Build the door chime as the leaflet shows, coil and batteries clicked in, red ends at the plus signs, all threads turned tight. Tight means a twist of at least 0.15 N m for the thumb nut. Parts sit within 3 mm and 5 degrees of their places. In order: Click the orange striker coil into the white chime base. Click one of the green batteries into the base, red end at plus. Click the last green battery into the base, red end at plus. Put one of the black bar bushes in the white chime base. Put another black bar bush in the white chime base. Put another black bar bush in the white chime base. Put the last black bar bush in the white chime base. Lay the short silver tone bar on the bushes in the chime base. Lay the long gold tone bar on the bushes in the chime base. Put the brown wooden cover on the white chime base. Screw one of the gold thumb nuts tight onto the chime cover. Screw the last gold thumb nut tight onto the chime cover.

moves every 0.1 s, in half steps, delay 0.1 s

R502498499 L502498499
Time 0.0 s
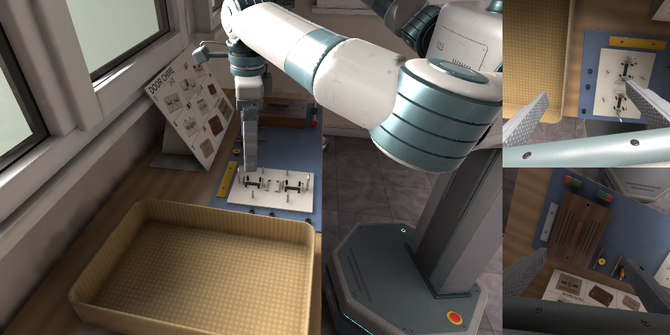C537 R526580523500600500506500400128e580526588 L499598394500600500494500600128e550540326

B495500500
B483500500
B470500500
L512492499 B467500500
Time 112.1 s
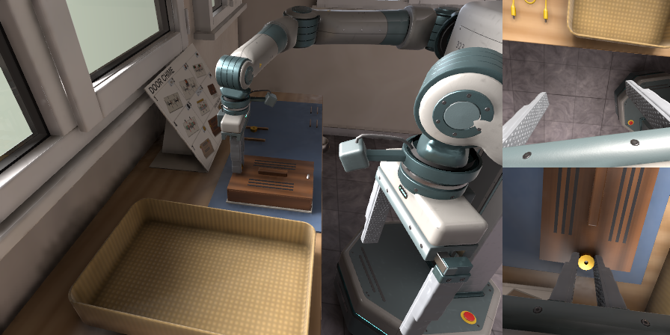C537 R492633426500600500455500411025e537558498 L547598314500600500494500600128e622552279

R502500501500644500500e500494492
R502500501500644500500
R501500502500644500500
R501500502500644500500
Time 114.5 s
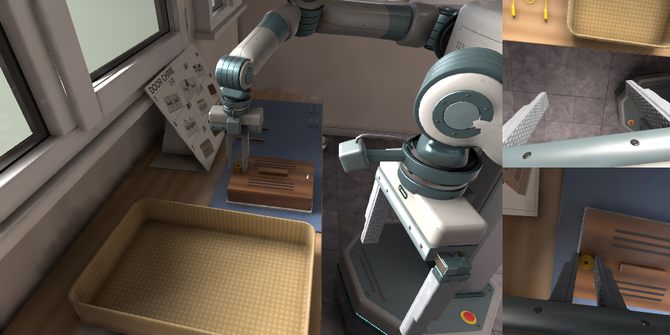C537 R492634426500600500598500482025e538549496 L547598314500600500494500600128e622552279

hold
hold
R503498503500500500510
R503498503500500500508
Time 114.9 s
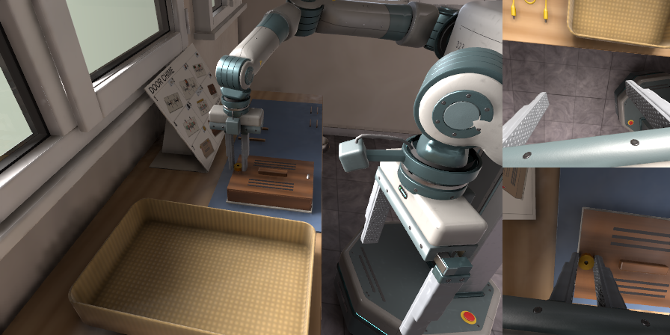C537 R492634426500600500598500480025e538549496 L547598314500600500494500600128e622552279

hold
hold
R501498502500474500500
R500498500500432500500
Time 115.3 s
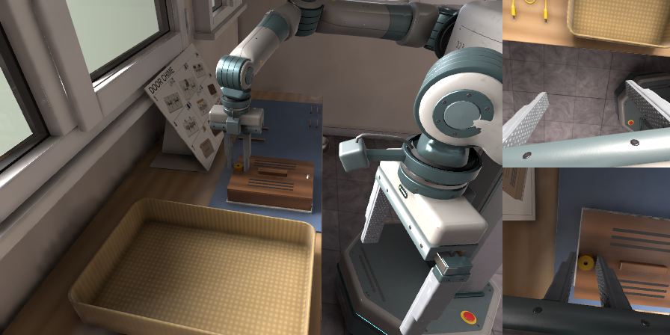C537 R492634426500600500598500483033e538549496 L547598314500600500494500600128e622552279

R502498499500390500500
R502498501500366500500
R502498501498358501500
R501498504498354501500
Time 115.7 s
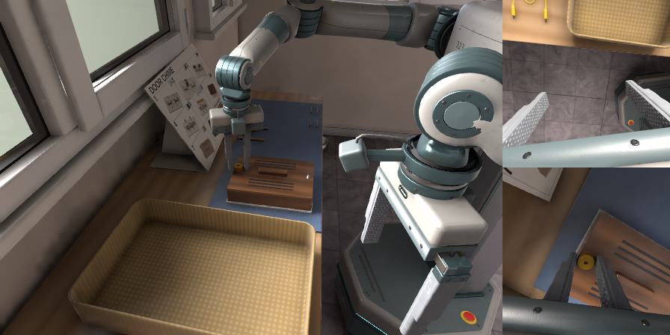C537 R492634426500600500593500537033e538551497 L547598314500600500494500600128e622552279

R502498501500354500500
R502498501500352500500
R502498501500354500500e501508496
R502498501498354501500
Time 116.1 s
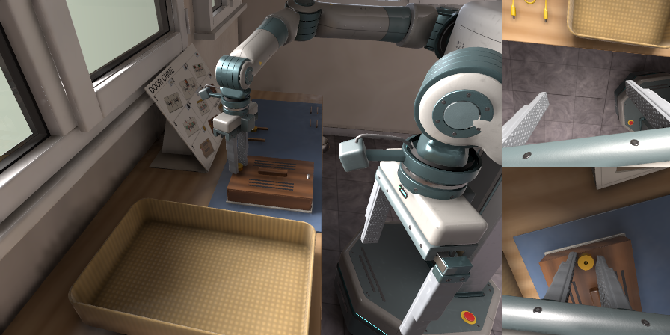C537 R492634426500600500536500593033e538553497 L547598314500600500494500600128e622552279

R501498502498354501500
R501498502500352500500
R501498502500352500500
R502498501500352500500
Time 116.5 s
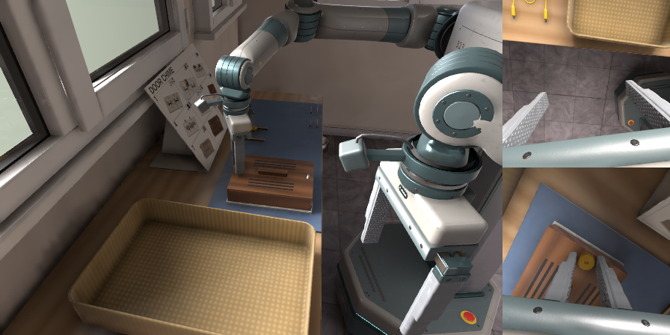C537 R492634426500600500448500585033e537554497 L547598314500600500494500600128e622552279

R502498501498354501500
R503498503498354501500
R503498503500354500500
R502498501500354500500
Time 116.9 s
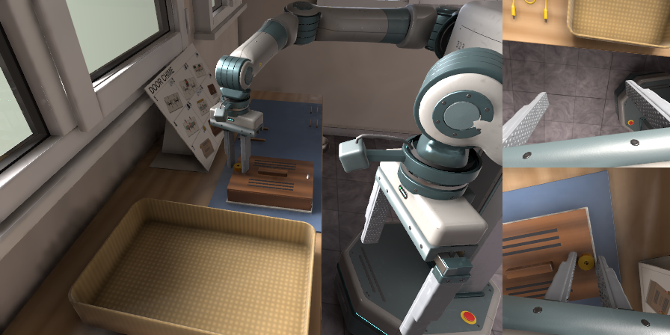C537 R492634426500600500405500530033e537556498 L547598314500600500494500600128e622552279

R502498501500352500500
R501498502500352500500
R501498502500352500500
R502498501500354500500
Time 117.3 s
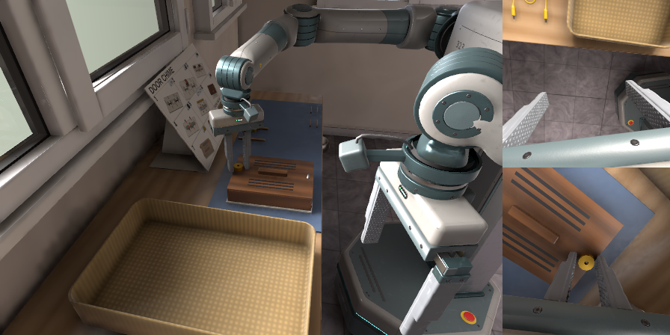C537 R492634426500600500413500451033e537558498 L547598314500600500494500600128e622552279

R502498501500354500500
R503498503500354500500
R501498504500354500500
R502498501500354500500
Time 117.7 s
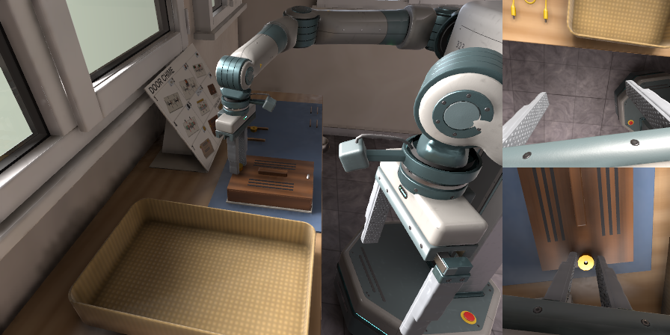C537 R492634426500600500476500403033e537559498 L547598314500600500494500600128e622552279

R502498501500352500500
R502498501500352500500
R502498501500378500500
R501498502500422500500
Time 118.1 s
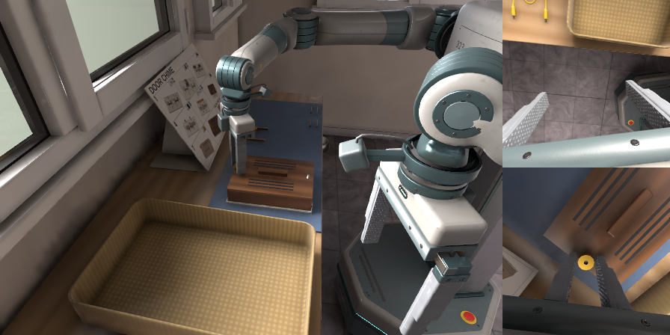C537 R492634426500600500562500421033e537560498 L547598314500600500494500600128e622552279

R501498502500462500500
hold
R502498501500496500467
hold
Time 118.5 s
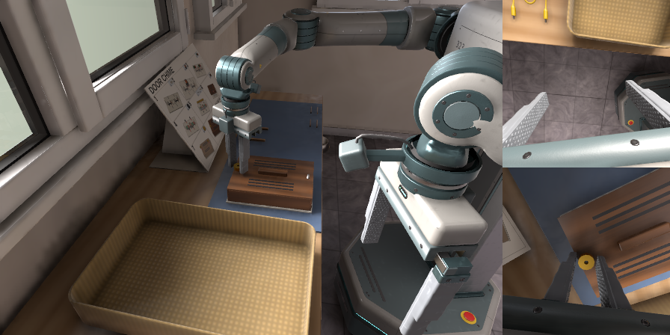C537 R492634426500600500574500433025e537560498 L547598314500600500494500600128e622552279

hold
hold
R503498503500526500500e501496496
R503498503500570500500
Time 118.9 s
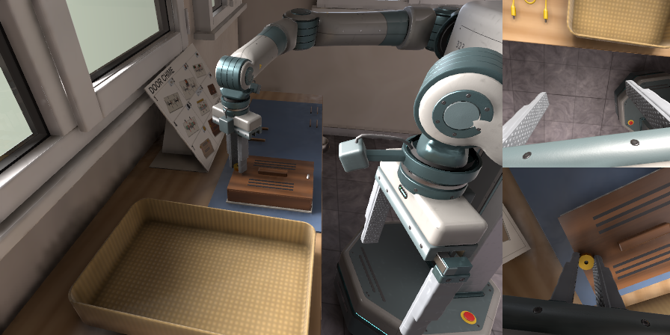C537 R492634426500600500574500432023e537560498 L547598314500600500494500600128e622551279

R503498503500610500500
R503498503500634500500
R502498501500642500500
R502498501500646500500
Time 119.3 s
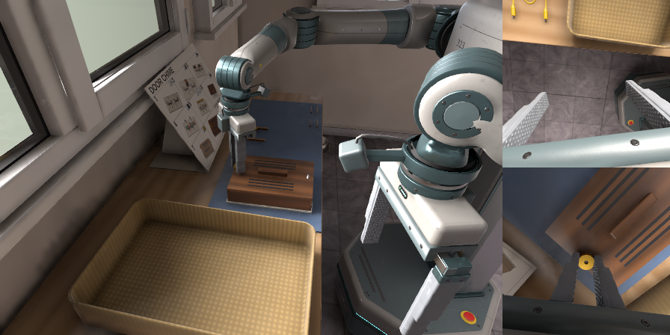C537 R492634426500600500515500401023e537559498 L547598314500600500494500600128e622551279

R502498501500648500500
R502498501500648500500
R502498501500648500500e502492493
R502498501500648500500 Le496506501
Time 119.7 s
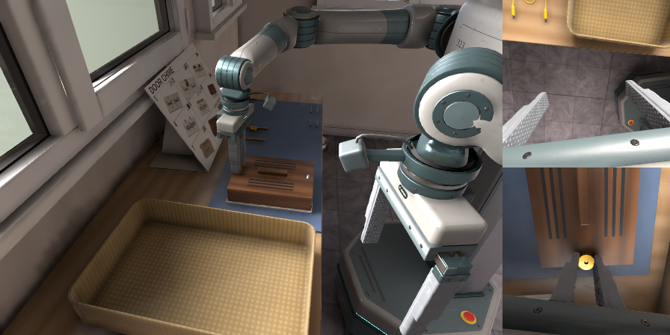C537 R492634426500600500446500416023e537558498 L547598314500600500494500600128e622551279

R502498501500648500500
R502498501500648500500
R502498501500648500500
R502498501500648500500
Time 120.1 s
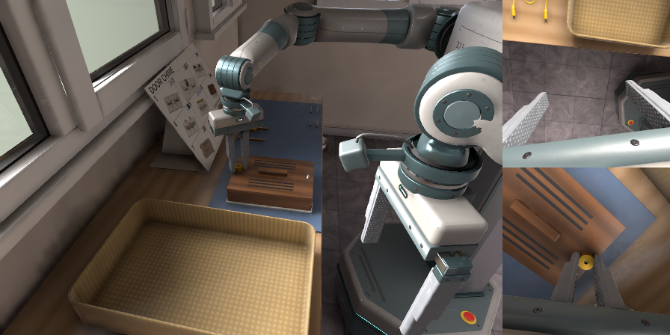C537 R492634426500600500401500483023e537556498 L547597314500600500494500600128e622552279

R502498501500646500500
R502498501500646500500
R502498501500648500500
R502498501500648500500
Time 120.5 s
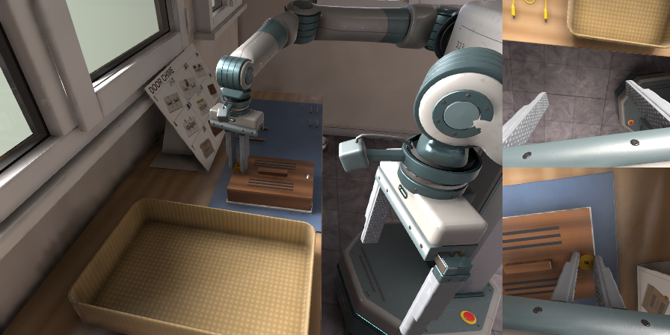C537 R492634426500600500427500568023e537554498 L548598314500600500494500600128e622552279

R502498501500648500500
R502498501500648500500
R501498502500648500500
R501498502500648500500
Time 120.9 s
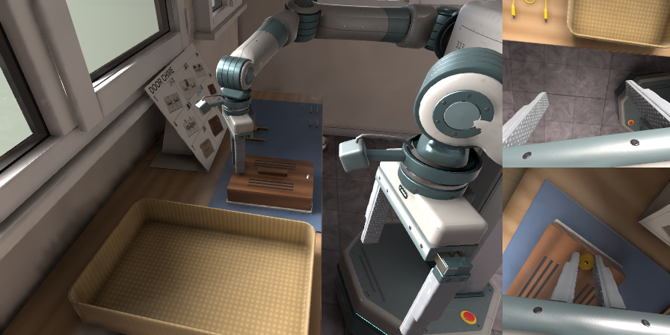C537 R492634426500600500490500600023e538553498 L547598314500600500494500600128e622552279

R501498502500648500500
R501498502500648500500
R501498502500648500500
R501498502500646500500
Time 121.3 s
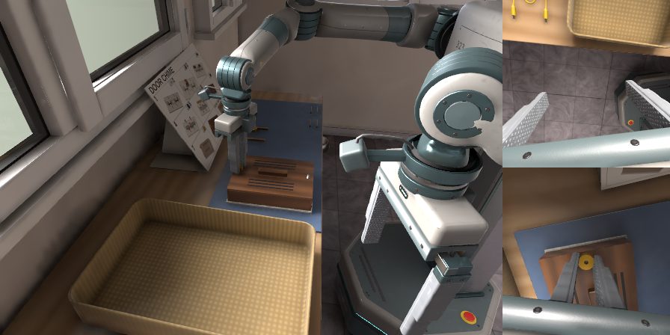C537 R492634426500600500566500575023e538551497 L548598314500600500494500600128e622552279

R501498502500646500500
R501498504500648500500
R503498503500624500500
R503498503500580500500
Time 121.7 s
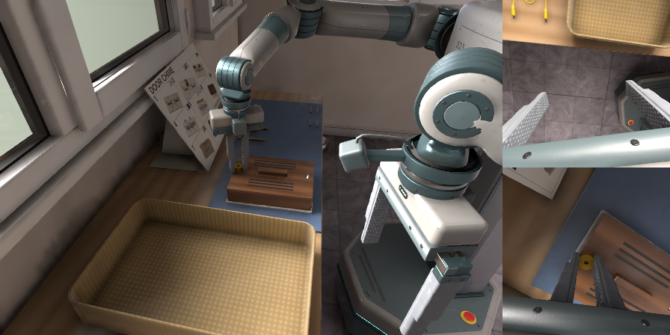C537 R492634426500600500600500503023e538550496 L548598314500600500494500600128e622552279

hold
hold
hold
hold
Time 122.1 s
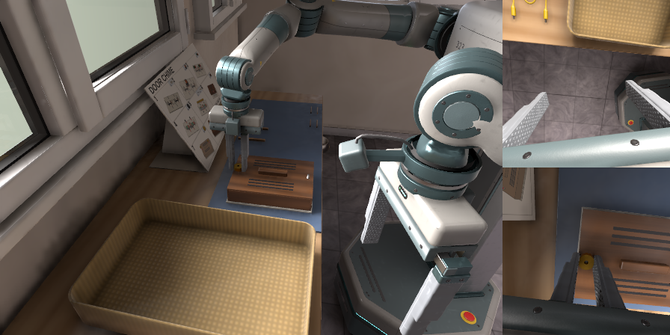C537 R492634426500600500598500478023e538549496 L547598314500600500494500600128e622552279

R503498503500500500510
hold
hold
hold
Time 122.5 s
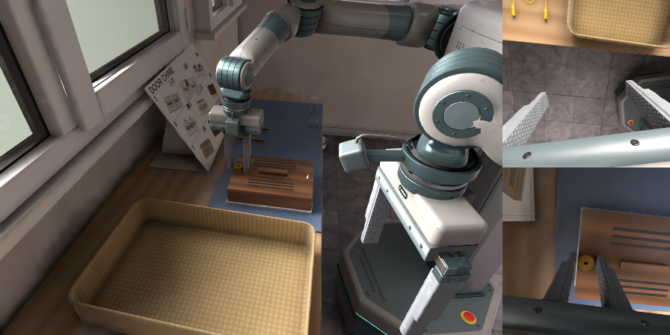C537 R492634426500600500598500478033e538549496 L547598314500600500494500600128e622552279

R501496502500492500500
R502498499500454500500
R502498501500410500500
R502498501500376500500
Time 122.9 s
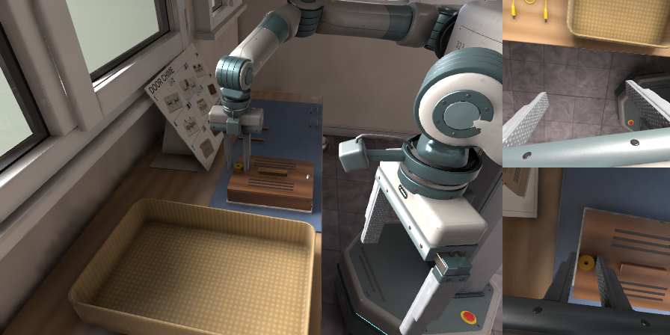C537 R492634426500600500600500498033e538550496 L547598314500600500494500600128e622552279

R501498502498360501500
R501498502498356501500
R502498501500354500500
R502496501500352500500
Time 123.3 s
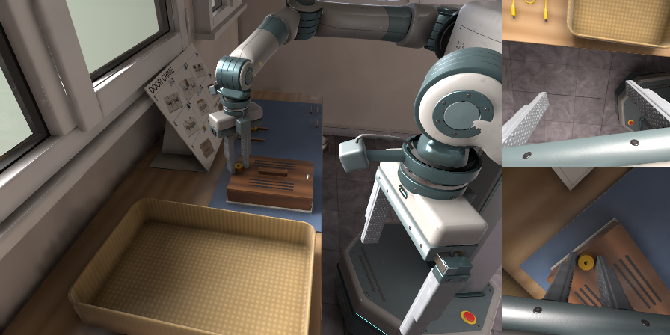C537 R492634426500600500572500569033e538552497 L547598314500600500494500600128e622552279

R502498501500352500500
R502498501500352500500e501508496
R501498504500352500500
R501498502500352500500
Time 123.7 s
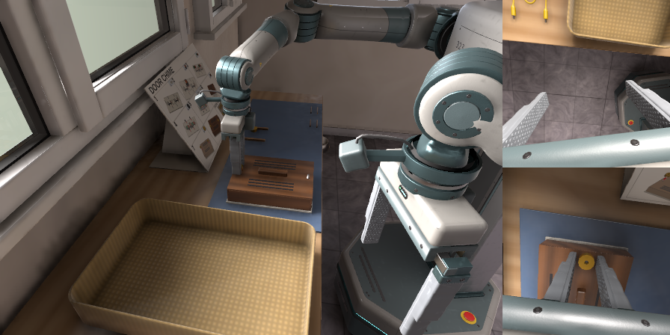C537 R492634426500600500498500600033e538554497 L548598314500600500494500600128e622552279

R502498501500352500500
R502498501498354501500
R502498501498354501500
R502498501498352501500
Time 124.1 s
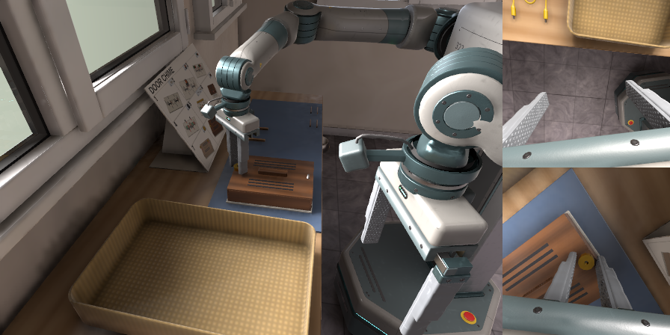C537 R492634426500600500419500559033e537555498 L547598314500600500494500600128e622552279

R502498501500352500500
R502498501500352500500
R502498501500352500500
R503498503500352500500
